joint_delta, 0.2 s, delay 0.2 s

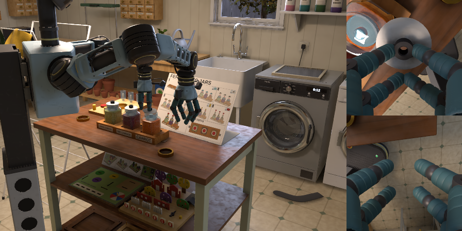R joints -48 133 42 104 -65 70 -72, 475 -253 230, 0 0 -100, 39 -92 0, 22, tips 19 -19 131, 19 19 131, -19 19 131, -19 -19 131. L joints 91 30 -94 103 -90 86 -45, 443 67 183, 0 0 -100, -46 -89 0, 15, tips 19 15 130, 19 -16 130, -19 -6 127, -19 6 127. Torso joints 755. Base. Camera -111 -1317 678, 42 84 -34, 89 -45 1

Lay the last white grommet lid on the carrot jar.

R500500500500500500500501t500499500i500500500m500500500r500500500 L490568490477484491410485t500490496i500518493m500506497r500494497 B500500500
